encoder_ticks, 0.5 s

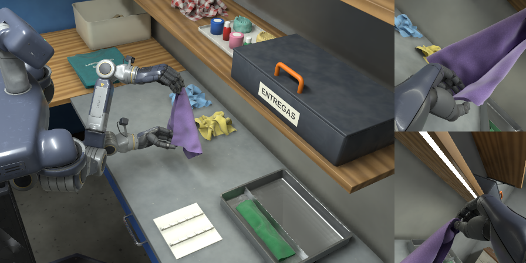R joints -62 57 8 79 -95 -89 44, 514 35 372, 63 -44 -64, 52 -37 77, 0, tips 18 52 123, 21 65 126, 4 57 125, -13 56 122, -27 57 109. L joints 48 -23 -64 112 -26 -19 89, 497 19 151, 69 -70 -17, -71 -70 0, 25, tips 15 -27 124, 21 -67 125, 4 -67 126, -13 -68 121, -28 -70 109. Torso joints 549. Base. Camera 13 -1054 1126, 37 69 -62, 89 -45 4
1340,2695,2135,2952,969,1030,2552,0,18,52,123,21,65,126,4,57,125,-13,56,122,-27,57,109,2594,1787,1320,3327,1752,1833,3061,25,15,-27,124,21,-67,125,4,-67,126,-13,-68,121,-28,-70,109,549,0,0,2048

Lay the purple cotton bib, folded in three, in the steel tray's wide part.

1340,2695,2135,2952,969,1030,2552,0,19,75,110,20,49,119,4,49,121,-13,55,122,-28,58,109,2590,1790,1325,3327,1756,1832,3060,25,15,-26,125,21,-67,125,4,-67,126,-13,-68,121,-28,-70,109,549,0,0,2048
